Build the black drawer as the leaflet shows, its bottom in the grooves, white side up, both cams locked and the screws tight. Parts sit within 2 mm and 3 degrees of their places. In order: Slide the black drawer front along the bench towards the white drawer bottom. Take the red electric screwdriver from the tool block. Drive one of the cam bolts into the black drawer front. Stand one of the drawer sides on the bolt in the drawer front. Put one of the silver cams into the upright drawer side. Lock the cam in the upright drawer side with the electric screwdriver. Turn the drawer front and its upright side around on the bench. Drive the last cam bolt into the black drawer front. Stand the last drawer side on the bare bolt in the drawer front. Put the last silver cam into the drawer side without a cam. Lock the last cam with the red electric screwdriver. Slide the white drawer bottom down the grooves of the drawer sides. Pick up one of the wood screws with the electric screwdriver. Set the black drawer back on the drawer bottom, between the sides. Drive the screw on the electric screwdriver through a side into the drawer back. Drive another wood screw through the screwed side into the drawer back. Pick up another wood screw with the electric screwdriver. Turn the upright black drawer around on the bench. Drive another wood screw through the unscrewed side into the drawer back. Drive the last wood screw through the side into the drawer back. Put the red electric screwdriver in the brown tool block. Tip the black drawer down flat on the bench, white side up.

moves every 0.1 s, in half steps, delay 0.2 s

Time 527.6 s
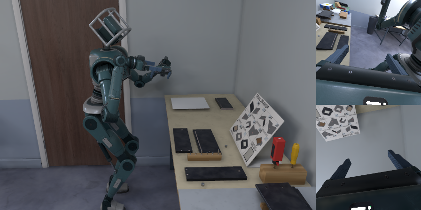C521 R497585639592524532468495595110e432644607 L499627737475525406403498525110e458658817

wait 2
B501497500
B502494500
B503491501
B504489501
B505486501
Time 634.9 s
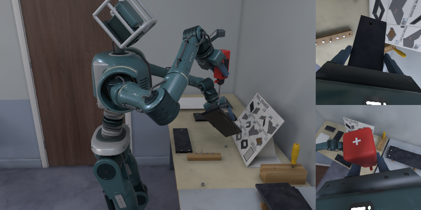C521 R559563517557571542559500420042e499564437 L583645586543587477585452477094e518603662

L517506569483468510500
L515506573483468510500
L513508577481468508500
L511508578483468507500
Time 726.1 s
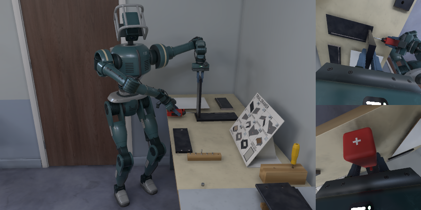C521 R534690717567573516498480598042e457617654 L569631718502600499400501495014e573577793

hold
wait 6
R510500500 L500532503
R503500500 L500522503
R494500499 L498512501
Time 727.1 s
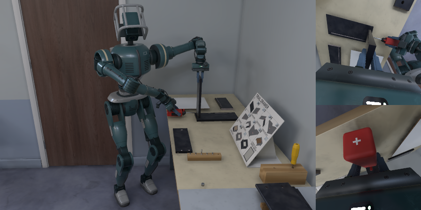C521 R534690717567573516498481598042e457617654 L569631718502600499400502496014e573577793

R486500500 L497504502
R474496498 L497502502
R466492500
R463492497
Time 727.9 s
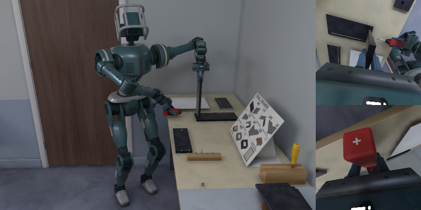C521 R526688717567572518497479598042e452617649 L569631718501600499400501494014e573577793

R497500500
hold
hold
hold
L498496501
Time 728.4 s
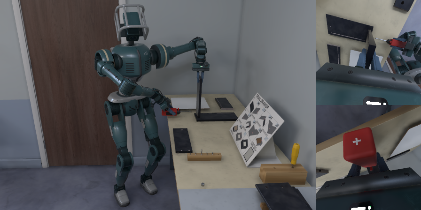C521 R525688717567572518497479598042e451617649 L569631718501600499400501494014e573577793

L500492500
L500486500
L500484500
hold
hold
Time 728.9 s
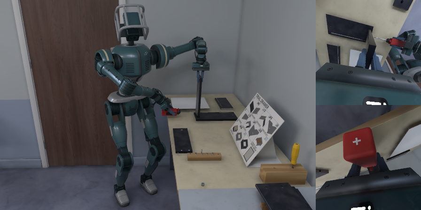C521 R525688717567572518497479598042e451617649 L569629718499600500400499495014e573577793

hold
L502500499
L500504500
L500508500
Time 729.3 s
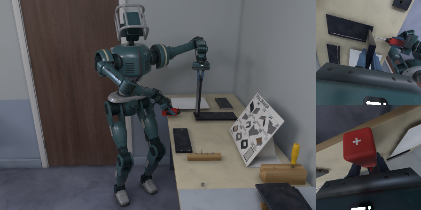C521 R525688717567572518497479598042e451617649 L569629718499600500400499495014e573577793

L498508501
L498506501
hold
hold
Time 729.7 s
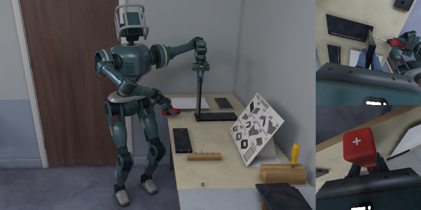C521 R525688717567572518497479598042e451617649 L569631718501600499400501494014e573577793

R482460498
R459426494
R436430479
R423460464
R415482452
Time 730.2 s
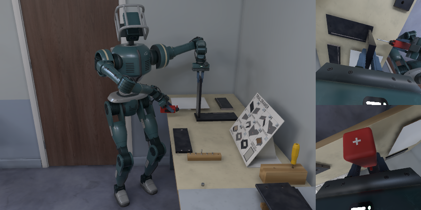C521 R519679716567572518497479598042e447610644 L569631718501600499400501494014e573577793

R418494453
R445498468
hold
hold
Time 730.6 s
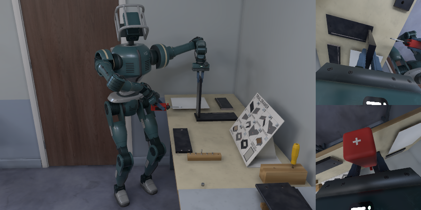C521 R502675706567572518497479598042e432607635 L569631718501600499400501494014e573577793

R500500500
L500498500
L500484500
L500464500e499490496
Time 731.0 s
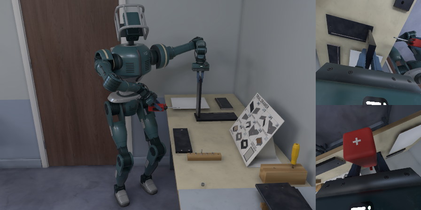C521 R501675706567572518497479598042e432607635 L569631718501600499400501494014e573577793

L500448497e498484494
L503444493499494496500e497478492
L505458479498482494500
L509476467499470496500
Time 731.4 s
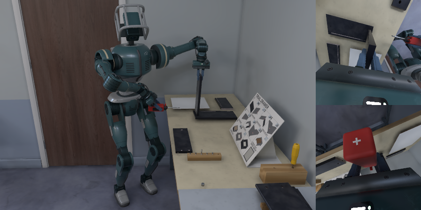C521 R501675706567573518497479598042e432607635 L569624718498600500400498494014e572574792

L511490460499466496500
L511494460502464496500
L512496462501462494500
L511496463501462494500
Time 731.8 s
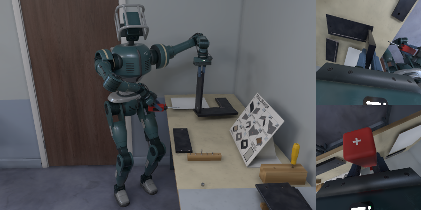C521 R501675706567573518497479598042e432607635 L571620711498600500404498472014e572566785

L513496464499464496500
L517496466500464497500
L520496469500464497500
L522496469502464496500
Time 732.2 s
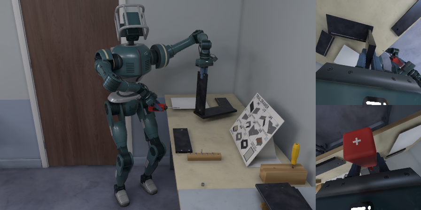C521 R501675706567573518497479598042e432607635 L573620703499600499416498446014e571561777

L525496470502464496500
L526496472502464496500e497492465
L529496475502464496500
L530496476503464498500
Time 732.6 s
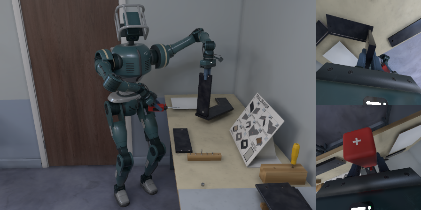C521 R501675706567573518497479598042e432607635 L579620697499600499433499426014e571558770

L529496479503464498500
L531496481502464496500
L533496484502464496500
L537496486503464498500
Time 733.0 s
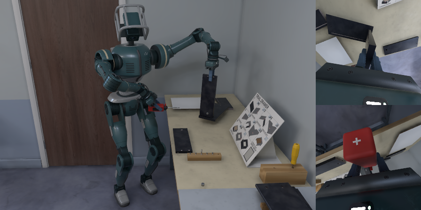C521 R501675706566573518497479598042e432607635 L585620692499600499456499410014e570557764

L536496489503464498500
L536496492503464498500
L537496493503464498500
L538496498503464498500
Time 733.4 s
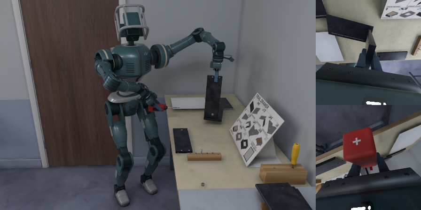C521 R501675706566573518497479598042e432607635 L593620689499600499482499402014e569557759

L536496499502464499500
L537494503503464498500
L536496506504464499500e504510485
L536496509504464499500e505512487
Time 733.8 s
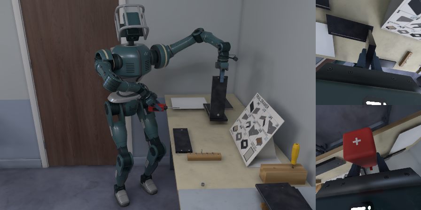C521 R501675706566573518497479598042e432607635 L601620688500600498510498401014e569557756

L537496511502464499500e502506489
L535496512502464499500
L533494516504464499500
L532496517506464501500
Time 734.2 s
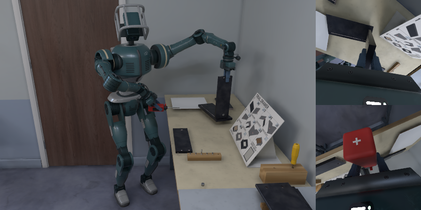C521 R501675706566573518497479598042e432607635 L609620690500600499537499407014e570559754

L532496521506464501500
L529496524503464500500
L528494526502464499500
L527494528503464500500
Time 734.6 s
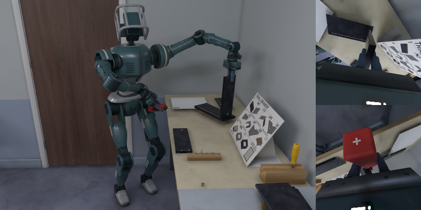C521 R501675706566573518497479598042e432607635 L616620694500600500560500420014e570560753

L524494530504464502500
L522496531504464502500
L520494532503464500500
L517494535503464500500
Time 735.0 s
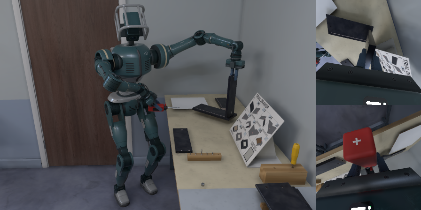C521 R501675706566573518497479598042e432607635 L622620699500600500580500440014e571561754

L514494537502464503500
L512496538502464503500
L511494536501464502500
L508494539501464502500e503504532
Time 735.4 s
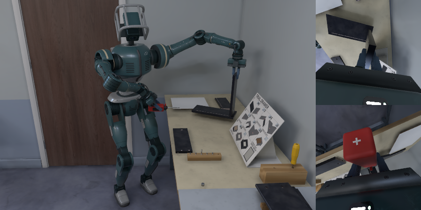C521 R501675706566573518497479598042e432607635 L626620707500600500593500464014e571561758

L506494540502464503500e503504532
L506498540501464504500e500502527
L504510534501470504500e499504523
L503524525501478504500e501510519
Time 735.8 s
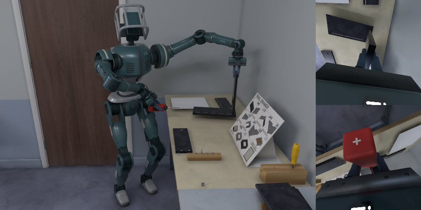C521 R501675706567573518497479598042e432607635 L628620715501600501600500491014e572561765

L500538514502488503500e502512510
L497544507501496504500e501514504
L496532501
L497516500
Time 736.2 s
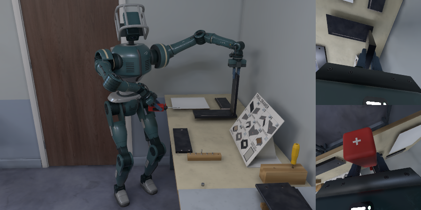C521 R501675706566573518497479598042e432607635 L629627719501600501600499505014e573563768

L497508500
L498510501
L498510501
hold
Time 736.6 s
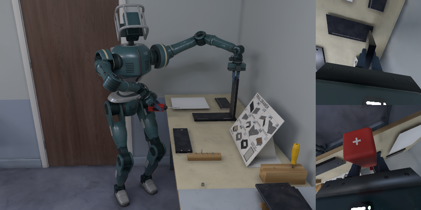C521 R501675706567572518497479598042e432607635 L629630719500600501600500505014e573564767

hold
L498504501
L500498500
L500496500
hold
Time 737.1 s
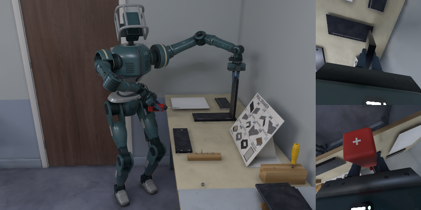C521 R501675706567573518497479598042e432607635 L629630719500600500600500505014e573564767

hold
L496500501499498498535
hold
hold
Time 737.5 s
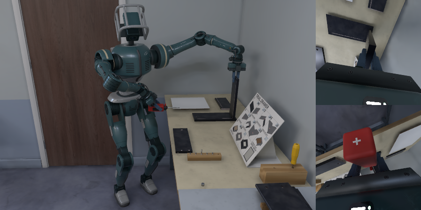C521 R501675706567573518497479598042e432607635 L629630719501600500600499505019e573563767

L501502502
hold
hold
hold
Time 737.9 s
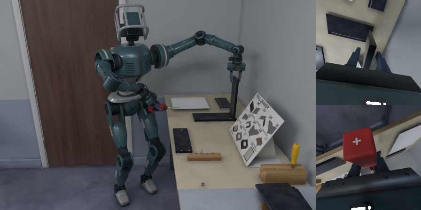C521 R501675706567572518497479598042e432607635 L629630719500600500600500506049e573563768

hold
L500466500
L500430500
L499410498
L499410498
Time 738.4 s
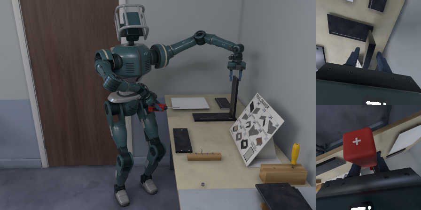C521 R501675706567573518497479598042e432607635 L629623719500600500600500506049e572561767

L502408499
L499404498
L487404492
L474408484
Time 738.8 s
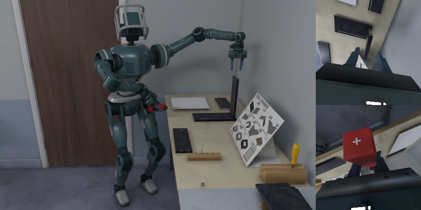C521 R501675706567573518497479598042e432607635 L629603719500600500600500506049e569555764

L459418473
L444428466e478468489
L432442460e476470497
R500498500 L427448456e473468497
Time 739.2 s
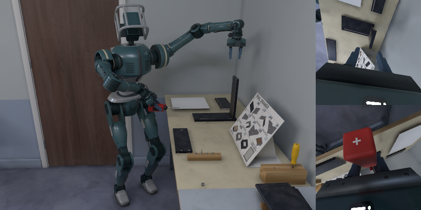C521 R501675706567573518497479598042e432607635 L620586714500600500600500506049e564548760

L424452455e473466492
L428456458
L454474473501502502500
L484492492
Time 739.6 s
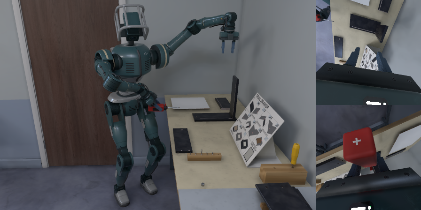C521 R501675706567572518497479598042e432607635 L605575705501600500600499506049e558542759

hold
hold
L500500500
hold
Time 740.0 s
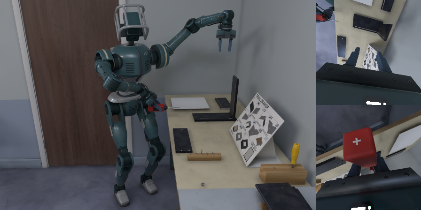C521 R501675706567573518497479598042e432607635 L603574704500600500600500505049e557541758

B500500504
B500500516
B499500534
B499500550
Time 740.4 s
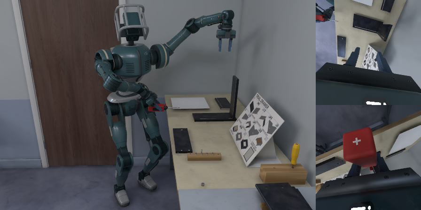C521 R502675707566572519495479598042e434607635 L604574706500600500600500507049e557541760

B499500560
B500500566
B499499565
B499499559
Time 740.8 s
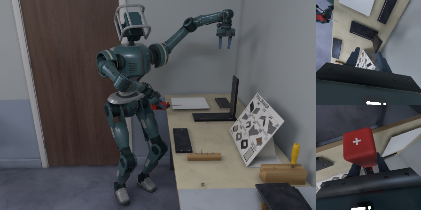C521 R508675717562573530479479595042e452607634 L608574734500600500597500523049e553541778

B499500549
B500500533
B500500516
B501501511
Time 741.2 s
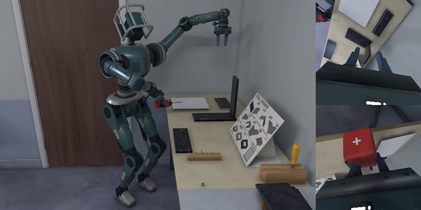C521 R511675727557573538465479591042e469607637 L608574758500600500593500537049e547541794

B503502521
L501500502 B505503540
B507505556
B508506565
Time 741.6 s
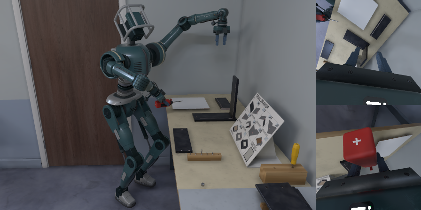C521 R514675730554572542459479589042e477607638 L608574768500600500590500544049e545541800

B508506567
B507506564
B506505554
B505503542
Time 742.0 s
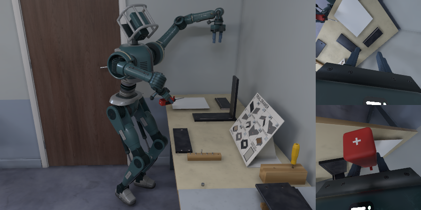C521 R520675744545573552443479579042e502607646 L606574799500600500580500560049e537541818

B503502524
hold
hold
hold
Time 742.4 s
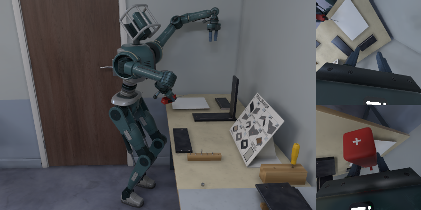C521 R522675750541573555437479574042e512607651 L603574812500600500575500566049e533541826

hold
hold
R527496490510512503500
R555492481519524509500
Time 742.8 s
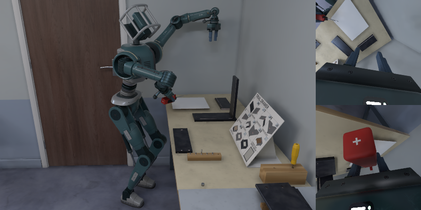C521 R522675750541572555437479575042e511607651 L603574811500600500575500566049e533541825

R568490474522528511500
R568488474522528511500
R567488470524530510500
R567486467524528510500
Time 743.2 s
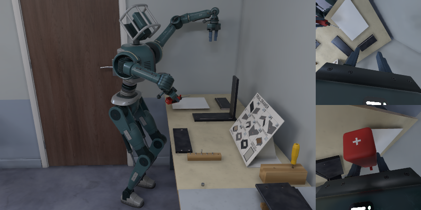C521 R534674745547567557453463581042e506609644 L603574811500600500575500566049e533541825

R568486462524528510500
R566484458525526512500
R565484454525526512500
R566482448525526512500
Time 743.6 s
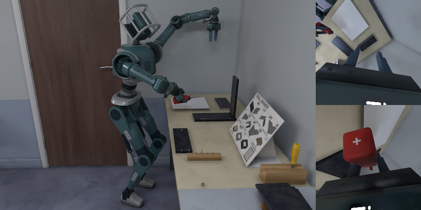C521 R549671738553561559474446580042e500612637 L603574811500600500575500566049e533541825

R563480443525526512500
R561478440525526512500
R558478437524526513500
R556476431524524513500
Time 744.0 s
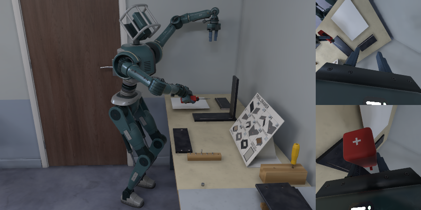C521 R562667726560555559494430571042e494612632 L603574811500600500575500566049e533541825

R553476426526524513500
R549478421528524515500
R546476416526524516500
R542474414523522515500
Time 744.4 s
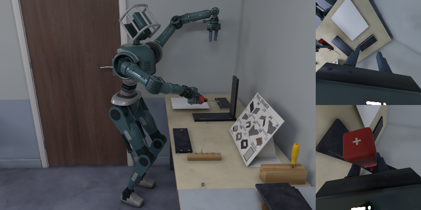C521 R574663710565550557514418556042e490607628 L603574811500600500575500566049e533541825

R537474410524524517500
R531476409524524517500
R527476407524524517500
R522476403524522517500
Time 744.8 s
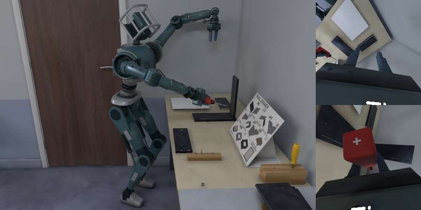C521 R582658691568548555532413537042e490593626 L603574811500600500575500566049e533541825

R516476401523522518500e499436508
R510476400523522518500e488456501
R504478402524524520500e481472494
R500480402522524521500e479482491
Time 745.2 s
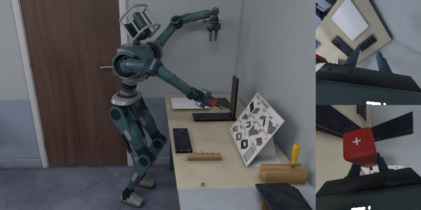C521 R585653670571548551548414515042e489580627 L603574811500600500575500566049e533541825

R494480401522524521500e474486487
R488482403524524520500e470496482
R484482404524524520500e465504478
R480482406521524519500e463504479
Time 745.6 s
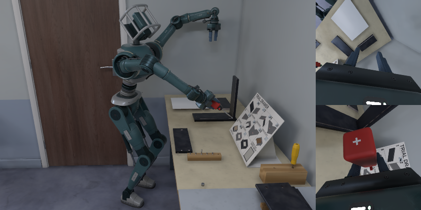C521 R584649649572551547561421491042e483577625 L603574811500600500575500566049e533541825

R476482407521526519500e465502481
R471484410521526519500e466502483
R467486415521524519500e467504484
R466486417521524519500e468504486
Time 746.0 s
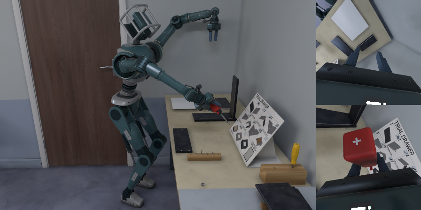C521 R579646629573555542568434468042e476578620 L603574811500600500575500566049e533541825

R461486417521526519500e468504486
R458488420521526519500e466506487
R454490425523526518500e468504489
R453488426523526518500e468506489
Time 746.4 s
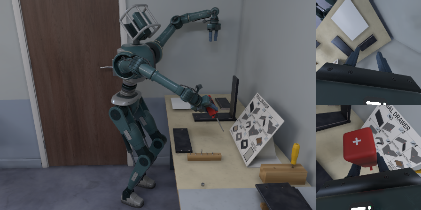C521 R571643612572559537568450446042e468579618 L603574811500600500575500566049e533541825

R449488428521526519500e469504490
R447490432520526518500e469506490
R447492435520526518500e470508492
R445492439522528517500e467510491
